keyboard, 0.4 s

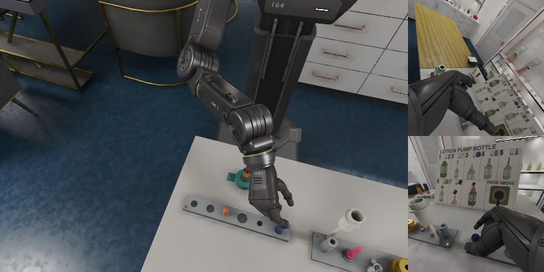R 174 558 204, 62 74 -25, -38 0 -92, 20, tips 13 17 104, 13 62 105, 5 37 62, -8 34 56, -18 33 50. L 395 234 276, -67 32 -67, -74 -36 57, 81, tips 13 10 103, 18 -89 104, 3 -89 105, -11 -90 102, -24 -88 86. Base. Camera 640, 0 81 58, 100 0 0

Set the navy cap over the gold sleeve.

R> a5 f23 s10
